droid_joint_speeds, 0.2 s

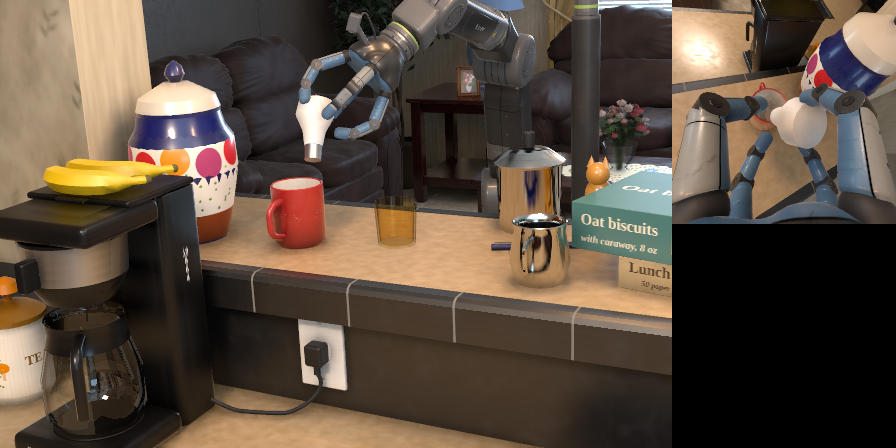R joints -68 17 -25 59 154 -63 -25, 511 398 185, 79 12 -60, -10 -94 -32, 61, tips 0 -36 144, 40 -6 145, -6 41 145, -32 0 144. Camera 901 1871 456, -25 -93 -28, -96 28 -6

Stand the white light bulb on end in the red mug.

[0.36, 0.16, 0.49, -0.23, -0.23, -0.07, -0.58, 0.70, 0.000, 0.000, 0.000, 0.000, 0.000, 0.000, 0.000, 0.000, 0.000, 0.000, 0.000, 0.000]
